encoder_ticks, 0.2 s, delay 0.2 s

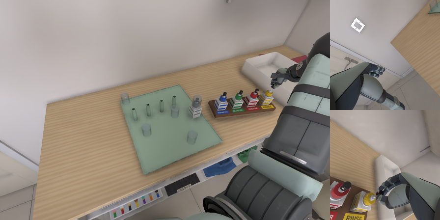R joints 154 47 -69 75 -25 -9 -7, 312 -769 144, 8 -9 -99, 63 -77 12, 7, tips 12 29 104, 19 49 105, 5 48 105, -9 36 47. L joints 158 -8 -42 124 -39 -5 -15, 457 325 204, 0 0 -100, -100 0 0, 81, tips 13 10 103, 18 -89 104, 3 -89 105, -11 -90 102. Torso joints 668. Base. Head -33 48. Camera 119 -45 599, 56 -36 -75, -54 -84 0
3797,2579,1262,2904,1762,1949,1969,7,12,29,104,19,49,105,5,48,105,-9,36,47,3842,1959,1571,3456,1605,1989,1880,81,13,10,103,18,-89,104,3,-89,105,-11,-90,102,668,0,0,2048,1674,2599

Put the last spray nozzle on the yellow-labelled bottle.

3782,2590,1272,2907,1767,1957,1964,0,13,41,100,19,43,103,5,44,102,-9,36,47,3842,1959,1572,3456,1605,1989,1880,81,13,10,103,18,-89,104,3,-89,105,-11,-90,102,668,0,0,2048,1674,2599
